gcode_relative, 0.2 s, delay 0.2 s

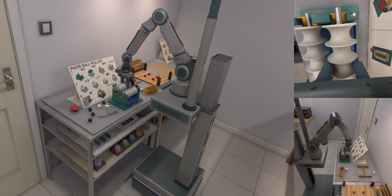R 459 138 125, 0 0 -100, 100 0 0, 41. Base. Camera -427 1211 804, 47 -74 -48, -80 -58 12

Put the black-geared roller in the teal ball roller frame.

G91 G1 X0.8 Y-0.1 Z-4.3 A0.0 B0.0 C0.0 S2.1
